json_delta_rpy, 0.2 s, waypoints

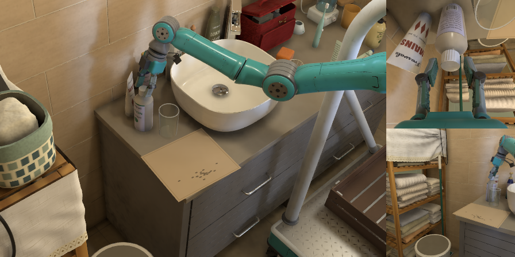R 748 -717 185, 32 -8 -94, 13 99 -4, 46. Camera 1556 332 1340, -50 -49 -71, -75 66 7

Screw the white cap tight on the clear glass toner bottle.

{"arm": {"position": {"x": -0.4, "y": 0.8, "z": -2.8}, "rotation": {"roll": 2.3, "pitch": -1.1, "yaw": -2.5}}}
